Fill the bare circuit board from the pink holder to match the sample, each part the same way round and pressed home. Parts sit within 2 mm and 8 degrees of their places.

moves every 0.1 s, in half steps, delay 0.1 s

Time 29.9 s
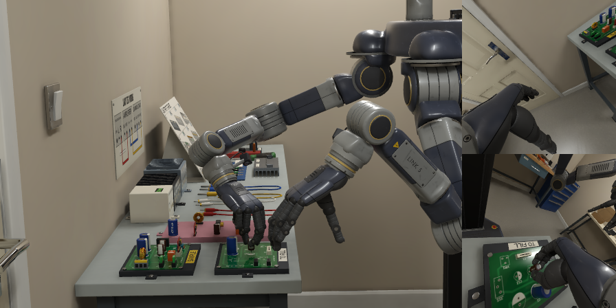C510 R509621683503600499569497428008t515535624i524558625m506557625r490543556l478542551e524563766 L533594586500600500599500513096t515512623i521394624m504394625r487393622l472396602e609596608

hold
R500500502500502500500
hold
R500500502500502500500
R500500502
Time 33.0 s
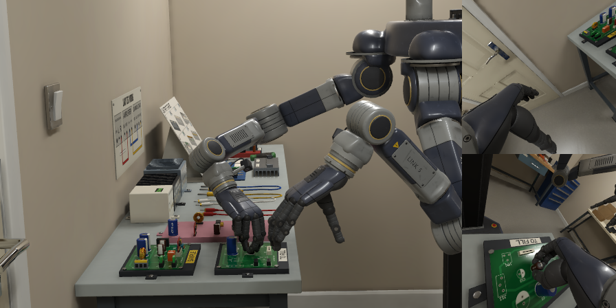C510 R508625683503600500568498426005t514537624i525559625m505555624r490543556l478542551e524564766 L533594586500600500599500513096t515512623i521394624m504394625r487393622l472396602e609596608

R502498502
hold
hold
hold
Rt504521491i497486494m501492496
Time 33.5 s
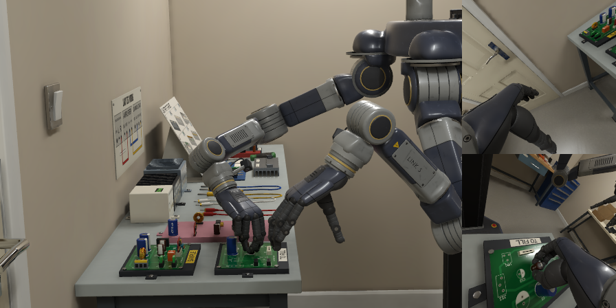C510 R508625683503600499568498426005t514537624i524559625m505555624r490543556l478542551e524564766 L533594586500600500599500513096t515512623i521394624m504394625r487393622l472396602e609596608

hold
hold
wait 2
Rt501511496i498493497m500496498
R504494504t500499500i500499500m500499500
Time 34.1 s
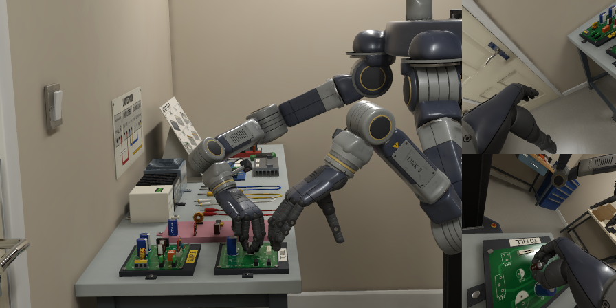C510 R508625683503600499568498426005t515537624i525559625m506555624r490543556l478542551e524565766 L533594586500600500599500513096t515512623i521394624m504394625r487393622l472396602e609596608

Rt500499500i500501500m500502500
R504494504t500498500i500503500m500503500
Rt500497500i500504500m500504500
Rt500493500i500507500m500508500r500499502l500499501
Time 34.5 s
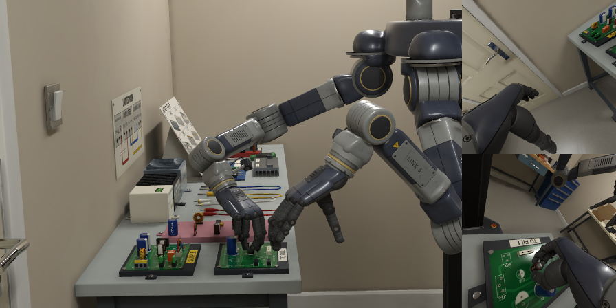C510 R509624683503600499568498426011t514534624i525561625m506558625r490543556l478542551e524564766 L533594586500600500599500513096t515512623i521394624m504394625r487393622l472396602e609596608

Ri499505500m500509500r500497503l501497503
Rm500506500r500498506l500499504
Ri499500500r500499504l500499503
Ri499500500l500499505
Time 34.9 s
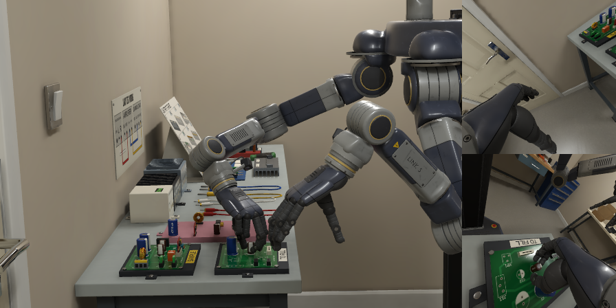C510 R509624683503600499568498426024t514528624i525567625m506567625r490540559l479540554e524564766 L533594586500600500599500513096t515512623i521394624m504394625r487393622l472396602e609596608

Rr500500502
R502498502l501500504
R502488502r500500502
R502474502r500500502
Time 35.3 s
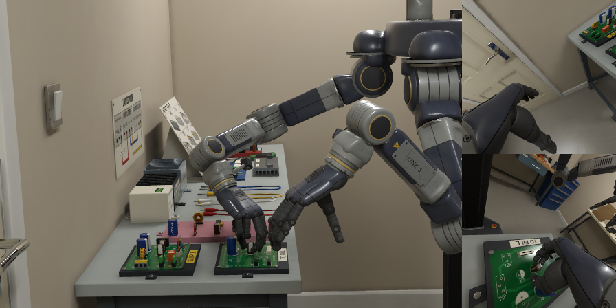C510 R509624683503600500568498426025t514527624i524567625m506567625r490540563l479539559e524564766 L533594586500600500599500513096t515512623i521394624m504394625r487393622l472396602e609596608

R504464514500504500500r500500502
R506462536500512500500r500500502
R510468562500520500500e518494576
R514482588500528500500e535500600
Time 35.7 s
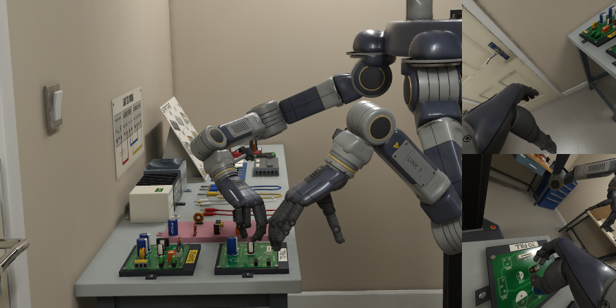C510 R509617687503600499565498424025t514527624i524567625m506567625r490540565l479539560e525562772 L533594586500600500599500513096t515512623i521394624m504394625r487393622l472396602e609596608

R515492602500532500500e553508610
R515496606500534502500e567512606
R515498608500534502500e579510600
R517500608502534500500e588506592
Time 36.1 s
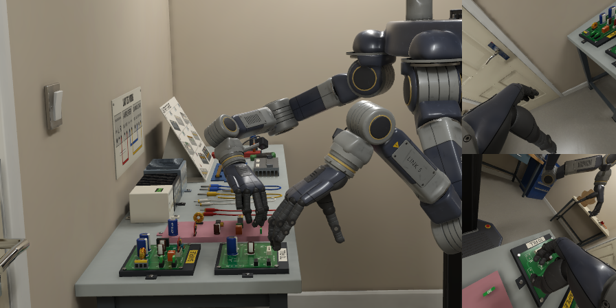C510 R512615708501600499545498411025t514527624i524567625m506567625r490540566l479539560e536564796 L533594586500600500599500513096t515512623i521394624m504394625r487393622l472396602e609596608

R517500608502536500500e594504581
R515500608502536500500e600502571
R515502606502534500500e602500559
R513504600502532500500e598498547
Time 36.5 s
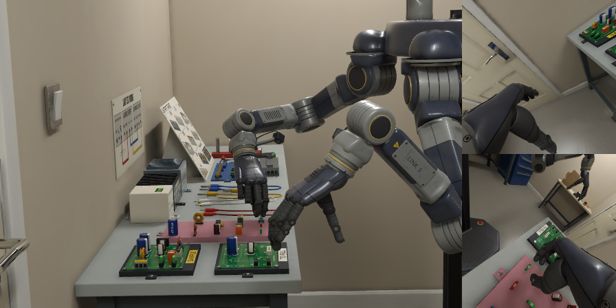C510 R516615735500600499515499401025t514527624i524567625m506567625r490540566l479539560e564565818 L533594586500600500599500513096t515512623i521394624m504394625r487393622l472396602e609596608

R512512584502526500500e584502530
R510524564502520500500e564508514
R506532540502514500500e540510504
R504536516e516512498
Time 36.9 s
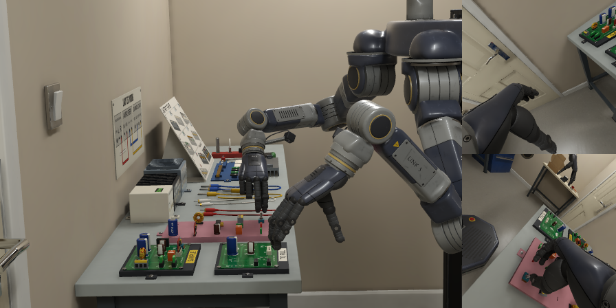C510 R518619752500600500496500400025t514527624i524567625m506567625r490540566l479539560e579566822 L533594586500600500599500513096t515512623i521394624m504394625r487393622l472396602e609596608

R502530502500500500500
R502522500
R502514500
hold
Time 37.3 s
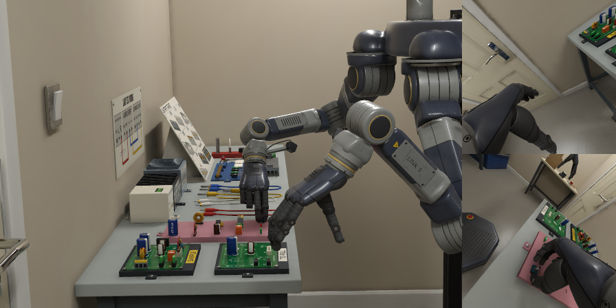C510 R518625753500600500495500400025t514527624i524567625m506567625r490540566l479539560e580569821 L533594586500600500599500513096t515512623i521394624m504394625r487393622l472396602e609596608

hold
hold
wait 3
R500498502t501503500i500496500m500497500
R498498504t501504500i500495500m500496500
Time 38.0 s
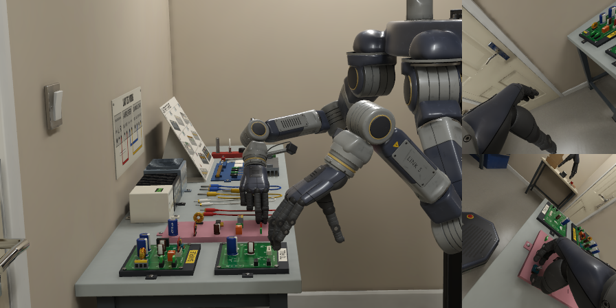C510 R518625753500600500496500400025t514527624i524567625m506567625r490540566l479539560e580569821 L533594586500600500599500513096t515512623i521394624m504394625r487393622l472396602e609596608

Ri500495500m500496501
Rt500503501i500495500m500496501
R502500500t500503500i500495500m500496500
Rt500504500i500500499m500494500
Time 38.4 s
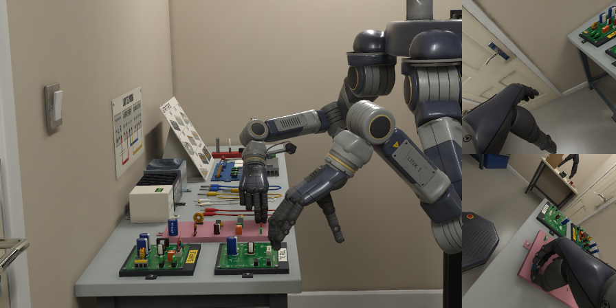C510 R518625753500600500496500400015t515531624i524561626m506562626r490540566l479539560e580569821 L533594586500600500599500513096t515512623i521394624m504394625r487393622l472396602e609596608

Rt500503500i500501500m500499500
Rt500504499i499496499m500498499l500500499
Rt501508497i499493498m500496497r500500498l500500498
Rt501511496i499492498m500493497r500500497l500500497
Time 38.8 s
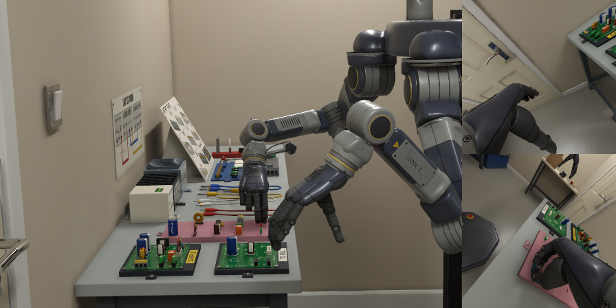C510 R518625753500600500496500400013t515533624i524561626m506561626r490540566l479539559e580569821 L533594586500600500599500513096t515512623i521394624m504394625r487393622l472396602e609596608

R502496500
R502494502m499495498r500500497l501500497
R502490502r500500497
R502486500m499495498l501501498
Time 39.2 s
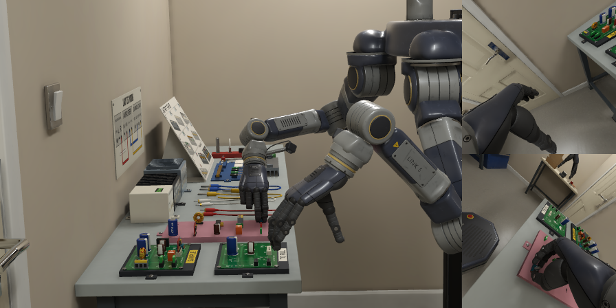C510 R518624753500600500496500400010t515535624i524559625m506559625r491540561l479539555e580568821 L533594586500600500599500513096t515512623i521394624m504394625r487393622l472396602e609596608

R500484500m500495498r499500497l500500498
R500482500
R502484498r500501497l500500498
R502486498
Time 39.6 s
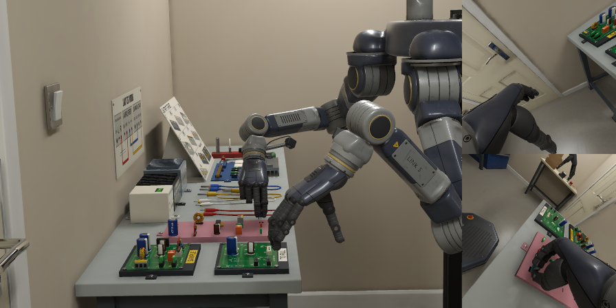C510 R517621753500600500495500400010t515534624i524559625m506559625r490540558l479540553e579567821 L533594586500600500599500513096t515512623i521394624m504394625r487393622l472396602e609596608

R502492500
Rr499501499l500501499
hold
hold
Rr500502499l500501499
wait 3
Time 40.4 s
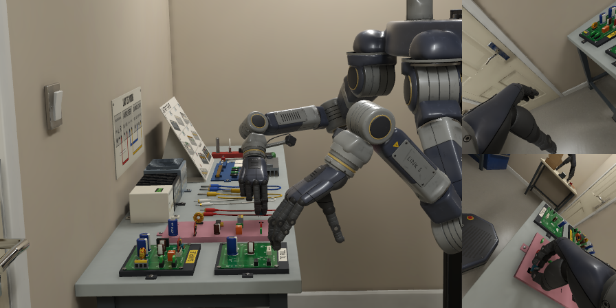C510 R518620753500600500496500400010t515534624i524559625m506559625r490543556l478542551e579567822 L533594586500600500599500513096t515512623i521394624m504394625r487393622l472396602e609596608

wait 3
R502492492500506500500
R502484484502512500500
R502484474502520500500e494490504
R502490466504526500500
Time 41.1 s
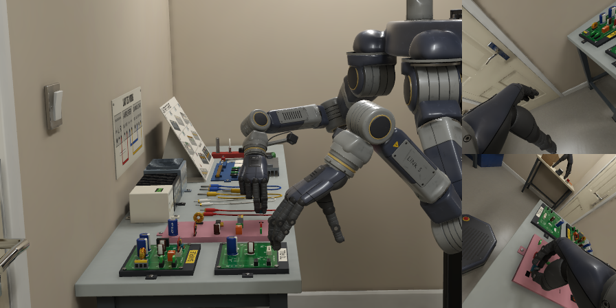C510 R517618750500600501489501401010t515534624i524559625m506559625r490543556l478542551e579567822 L533594586500600500599500513096t515512623i521394624m504394625r487393622l472396602e609596608

R502494460504532498500
R502496456504536498500
R502496454504538498500
R502498454504538498500
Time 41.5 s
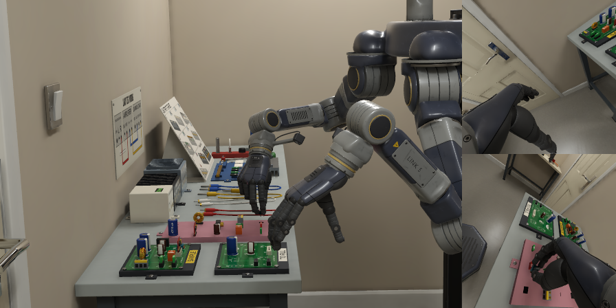C510 R518617741502600504464505407010t515534624i524559625m506559625r490543556l478542551e576566822 L533594586500600500599500513096t515512623i521394624m504394625r487393622l472396602e609596608

R502498454504538498500
R502498454502538498500
R502498454502538496500
R502500456504538496500
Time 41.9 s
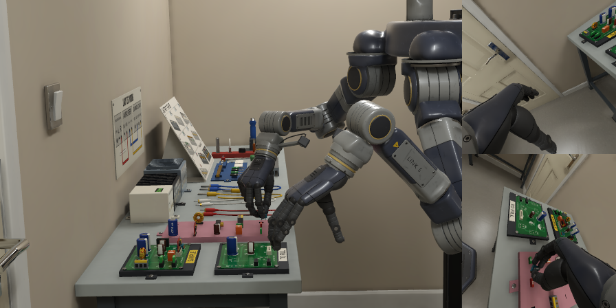C510 R518616731506600505439508421010t515534624i524559625m506559625r490543556l478542551e570570818 L533594586500600500599500513096t515512623i521394624m504394625r487393622l472396602e609596608

R502500456504540496500
R502498454502540496500
R500498454502538496500
R502500456502538496500
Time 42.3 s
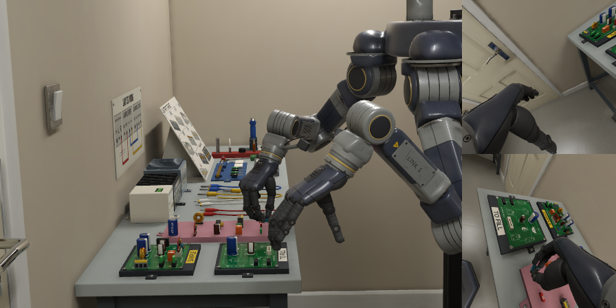C510 R518616721511599505419512443010t515534624i524559625m506559625r490543556l478542551e560578808 L533594586500600500599500513096t515512623i521394624m504394625r487393622l472396602e609596608

R502500456502538496500
R502500456502538496500
R502500456502538496500
R502502456500536496500
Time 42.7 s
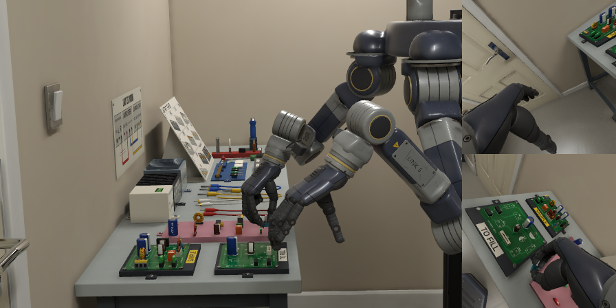C510 R519617709516599503405516472010t515534624i524559625m506559625r490543556l478542551e549585789 L533594586500600500599500513096t515512623i521394624m504394625r487393622l472396602e609596608

R500504458500536496500e468508438
R500504462500534496500
R502504466500530498500
R504508472500524498500
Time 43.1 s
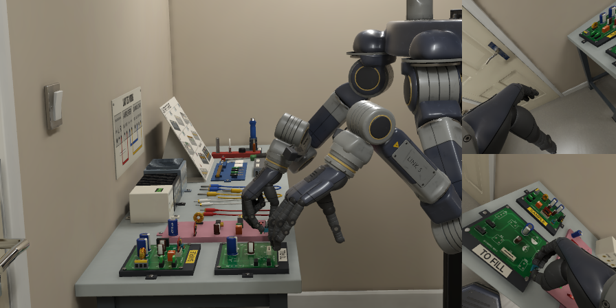C510 R518617701519598499402519495010t515534624i524559625m506559625r490543556l478542551e544587779 L533594586500600500599500513096t515512623i521394624m504394625r487393622l472396602e609596608

R502514480498518498500
R502518488498512498500
R502518496
R500516500500502500500
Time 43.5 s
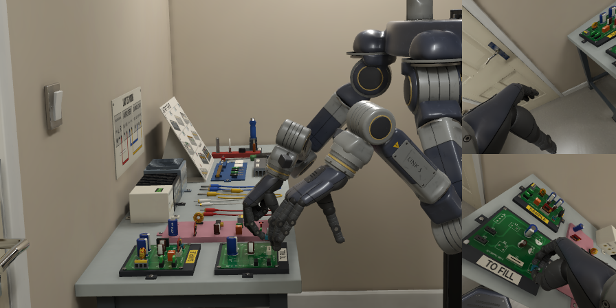C510 R519621696520598496402521507010t515534624i524559625m506559625r490543556l478542551e543589772 L533594586500600500599500513096t515512623i521394624m504394625r487393622l472396602e609596608

hold
hold
R502500502
Rt501509498i499494498
hold
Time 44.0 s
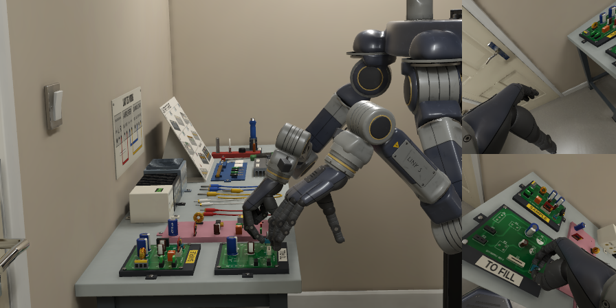C510 R519623696521598496402521507010t515534624i524559625m506559625r490543556l478542551e544589772 L533594586500600500599500513096t515512623i521394624m504394625r487393622l472396602e609596608

hold
hold
hold
R500498504500500498500
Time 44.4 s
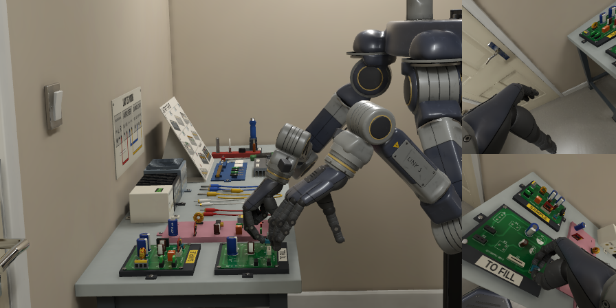C510 R519623696521598496402521507010t515534624i524558625m506559625r490543556l478542551e544589772 L533594586500600500599500513096t515512623i521394624m504394625r487393622l472396602e609596608

R500500504500500496500
hold
R500500502498502498500
R500500502
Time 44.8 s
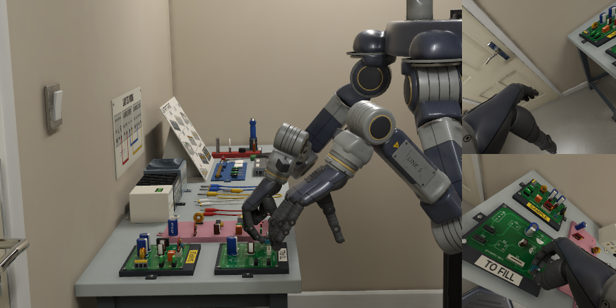C510 R519623697523597496403523508010t515534624i524558625m506559625r490543556l478542551e544589772 L533594586500600500599500513096t515512623i521394624m504394625r487393622l472396602e609596608

R502502504500500500500
R502504504
R502504502
R502504502
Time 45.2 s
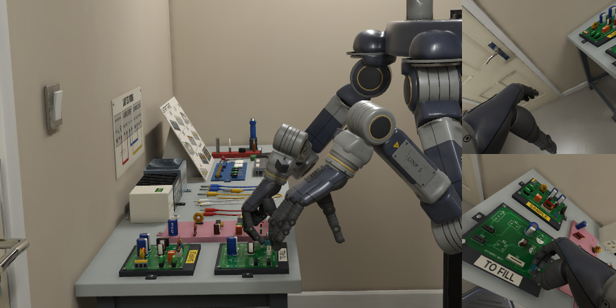C510 R518623697523597495403523508009t515534624i524558625m506559625r490543556l478542551e544590772 L533594586500600500599500513096t515512623i521394624m504394625r487393622l472396602e609596608

R502506502
hold
hold
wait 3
R502506502t502517494i498491496m500494497r500500501l500500501
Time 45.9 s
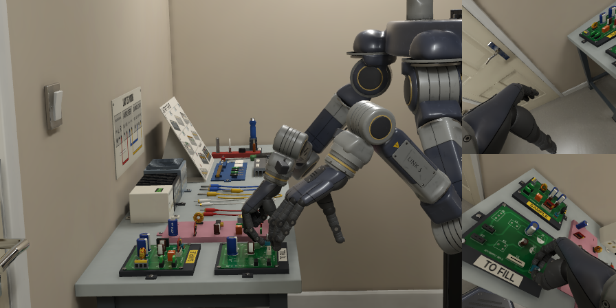C510 R518624697523597495403523508009t515534624i524558625m506559625r490543556l478542551e545590772 L533594586500600500599500513096t515512623i521394624m504394625r487393622l472396602e609596608

R500510502t503525489i497487494m499489495
R500514502t503526489i497487495
R502518502r500500499l501500500e502500504
R502520504m500491496
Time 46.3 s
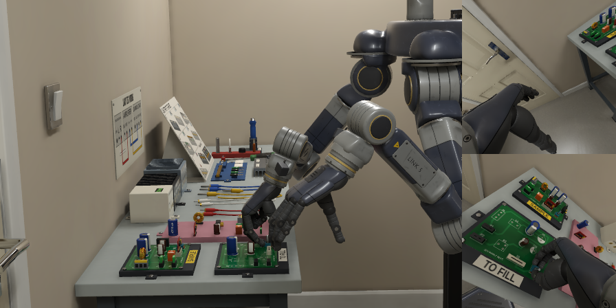C510 R518625697523597495403523508008t515535624i524557624m505558624r490543557l478542552e545590772 L533594586500600500599500513096t515512623i521394624m504394625r487393622l472396602e609596608

R502526504m500490495
hold
Rt502520493i499492497m500494497
R504520504t502515495i499495498m500497498r500500501
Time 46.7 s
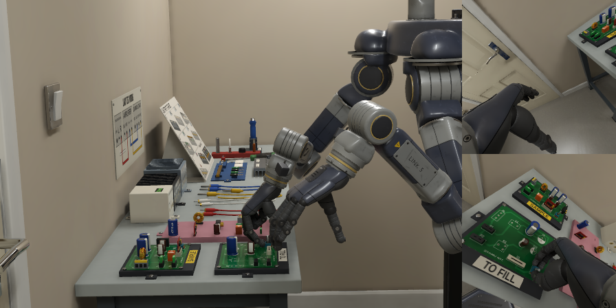C510 R518625697522597494403523508008t515533624i523556624m505556624r490543556l478542551e545590773 L533594586500600500599500513096t515512623i521394624m504394625r487393622l472396602e609596608

R504514504t501509498i500498500m500499500r500499502l500499502
R504510502t501507498i500499500m501500500r500499503l500499503
R504504502r500499504l501499503
hold
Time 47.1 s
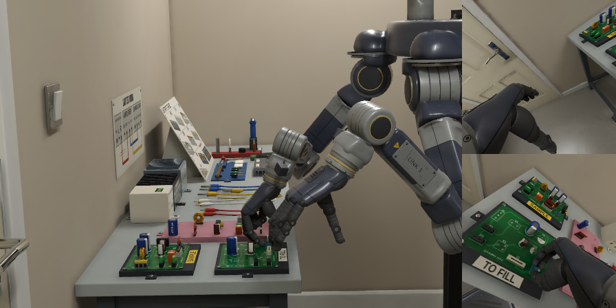C510 R518625697523597495403523508009t515532624i524556625m506558624r490542559l478541554e545590772 L533594586500600500599500513096t515512623i521394624m504394625r487393622l472396602e609596608

Rr500499502l501499502
hold
hold
Rr500500501
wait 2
R504504502t500503500i500499500m500499500
Rt500499500i500499500m500499500
R502502502t500498500i500501500m500502500
